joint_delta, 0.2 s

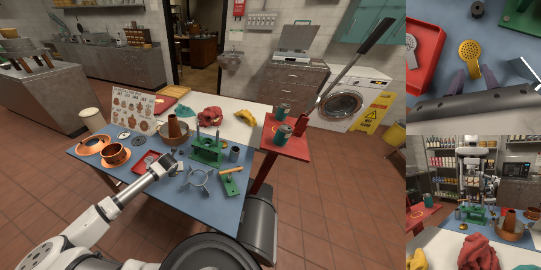R joints -94 76 103 122 130 68 -50, 676 223 29, 45 12 -88, 26 -97 0, 40. Torso joints 595. Base. Head 7 41. Camera 254 10 675, 75 9 -66, 12 -99 0

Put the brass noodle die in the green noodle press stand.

R506493507488509493501500 B500500500
